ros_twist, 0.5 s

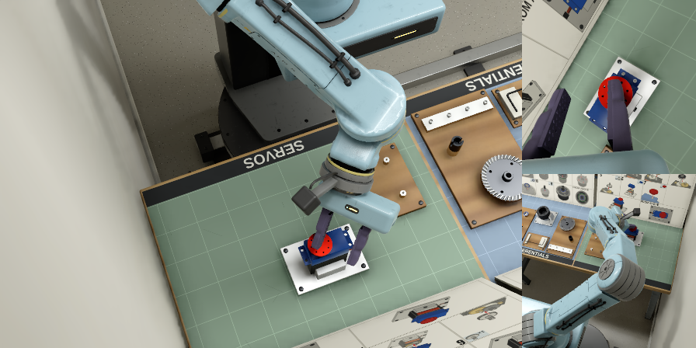R 566 -204 100, 50 -50 -71, -75 -66 -6, 41. Camera 825 -356 965, -40 11 -91, 35 94 -4

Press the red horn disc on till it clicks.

twist: {linear: {x: -0.002, y: 0.000, z: 0.029}, angular: {x: 0.00, y: 0.00, z: 0.00}}
gripper: {position: 0.041}
